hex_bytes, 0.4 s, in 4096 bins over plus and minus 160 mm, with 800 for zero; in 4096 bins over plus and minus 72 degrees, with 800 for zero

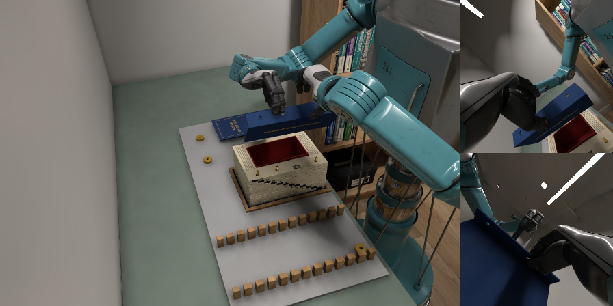R 84 462 707, 23 50 -84, 13 -87 -48, 0, tips 16 40 124, 23 54 125, 7 53 124. L 152 430 689, -13 86 48, 24 50 -83, 50, tips 15 -14 124, 24 -80 125, 6 -79 125. Base. Camera 748, -3 64 77, 100 5 0

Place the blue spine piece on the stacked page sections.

800800800800800800FFE80080080080080080080080080080380085A80F80880D7A1800800800800800800800800800800800800
